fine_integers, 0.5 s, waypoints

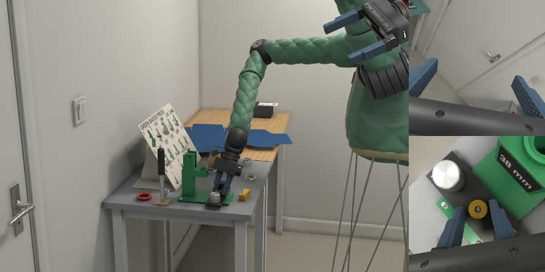R 628 -40 38, 24 39 -89, 86 -52 1, 36. L 219 762 703, 88 25 -40, 41 -82 41, 110. Base. Camera 236 1937 842, 21 -94 -28, -98 -22 -1
62775,-4000,3774,-24839,-14071,-6050,3647,21893,76224,70333,23792,9101,16564,11000,0,0,0

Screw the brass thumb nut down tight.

63111,-4011,3905,-22028,-17240,-5250,0,21938,76379,70287,23802,9096,16564,11000,-3,-22,-13
